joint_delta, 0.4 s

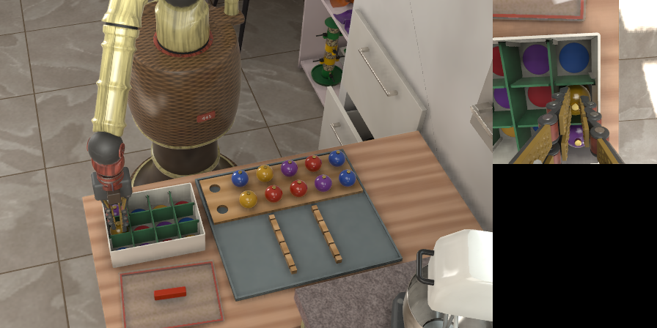R joints 38 35 26 81 0 39 -27, 531 -393 73, 0 0 -100, -20 -98 0, 12. Torso joints 200. Base. Camera 1717 -641 1557, -61 32 -73, 43 90 3

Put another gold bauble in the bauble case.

R500496497502500504500513 B500500500
